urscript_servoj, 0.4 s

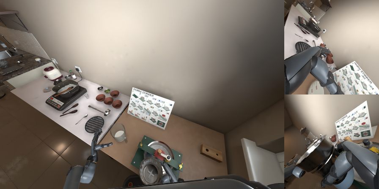R joints -41 45 -49 107 4 30 75, 183 -61 215, 3 96 -26, 100 -5 -4, 89, tips 15 -10 122, 28 96 125, 6 93 125, -17 92 121. L joints -29 5 9 86 140 -40 -47, 411 240 185, 68 -73 -4, -73 -68 2, 96, tips 17 26 116, 30 -119 116, 6 -120 117, -19 -119 114. Torso joints 898. Base. Head -4 46. Camera 131 -5 894, 69 -5 -72, -7 -100 0
servoj([-0.7165, 0.7941, -0.8552, 1.8702, 0.0756, 0.5195, 1.3037]) # right
rq_move(20) # right
set_thumb([0.015, -0.010, 0.122]) # right
set_index([0.028, 0.096, 0.125]) # right
set_middle([0.006, 0.093, 0.125]) # right
set_ring([-0.017, 0.092, 0.121]) # right
servoj([-0.4994, 0.0944, 0.1655, 1.4959, 2.4486, -0.6973, -0.8195]) # left
rq_move(0) # left
set_thumb([0.017, 0.026, 0.116]) # left
set_index([0.030, -0.119, 0.116]) # left
set_middle([0.006, -0.120, 0.117]) # left
set_ring([-0.019, -0.119, 0.114]) # left
set_torso([0.898])
set_base([0.000, 0.000, 0.0000])
set_head([-0.0722, 0.8022])

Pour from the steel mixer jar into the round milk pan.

servoj([-0.9058, 0.9515, -0.7326, 1.9364, 0.1255, 0.6996, 1.2958]) # right
rq_move(60) # right
set_thumb([0.018, 0.021, 0.127]) # right
set_index([0.027, 0.078, 0.126]) # right
set_middle([0.006, 0.074, 0.123]) # right
set_ring([-0.017, 0.088, 0.121]) # right
servoj([-0.4984, 0.0945, 0.1657, 1.4948, 2.4484, -0.6969, -0.8193]) # left
set_index([0.031, -0.118, 0.117]) # left
set_ring([-0.020, -0.119, 0.114]) # left
set_base([0.000, 0.000, -0.0003])
